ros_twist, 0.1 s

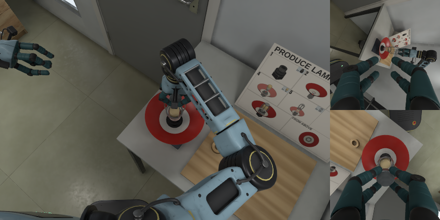R 465 -317 261, -2 -2 -100, 10 99 -2, 13, tips 20 -13 130, 19 16 130, -19 17 130, -19 -15 130. L 560 80 335, -5 -86 -51, -1 -51 86, 26, tips 18 21 131, 19 -21 131, -19 -21 131, -19 21 131. Base. Camera 113 -276 981, 40 -1 -92, -3 -100 -1

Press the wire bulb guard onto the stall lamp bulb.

right_twist: {linear: {x: -0.001, y: -0.001, z: -0.139}, angular: {x: 0.00, y: 0.00, z: 0.00}}
right_gripper: {position: 0.000}
right_thumb: {thumb_x: 0.000, thumb_y: 0.000, thumb_z: 0.000}
right_index: {index_x: 0.000, index_y: 0.000, index_z: 0.000}
right_middle: {middle_x: 0.010, middle_y: 0.006, middle_z: -0.003}
right_ring: {ring_x: 0.000, ring_y: 0.000, ring_z: 0.000}
left_twist: {linear: {x: -0.002, y: -0.003, z: 0.001}, angular: {x: 0.00, y: 0.00, z: 0.00}}
left_gripper: {position: 0.025}
left_thumb: {thumb_x: 0.000, thumb_y: 0.000, thumb_z: 0.000}
left_index: {index_x: 0.000, index_y: 0.000, index_z: 0.000}
left_middle: {middle_x: 0.000, middle_y: 0.000, middle_z: 0.000}
left_ring: {ring_x: 0.000, ring_y: 0.000, ring_z: 0.000}
cmd_vel: {linear: {x: 0.000, y: 0.000}, angular: {z: 0.00}}
